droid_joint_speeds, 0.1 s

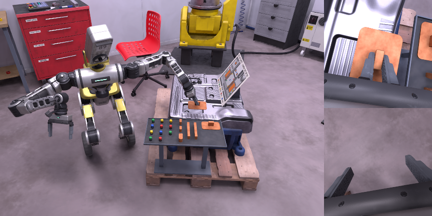R joints 63 64 -53 135 63 -109 89, 388 -282 613, 39 -23 -89, -50 -87 0, 110. L joints 86 115 -94 114 60 -70 71, 270 619 554, 21 45 -87, 91 -42 1, 16. Torso joints 16. Base. Camera 1541 -92 1505, -78 27 -57, 34 94 -1

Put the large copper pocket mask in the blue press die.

[0.09, -0.03, 0.05, -0.02, 0.09, -0.09, -0.01, 0.00, 0.03, 0.75, -0.07, 0.27, 0.03, 0.25, -0.46, 0.99, -0.033, 0.000, 0.000, 0.00]
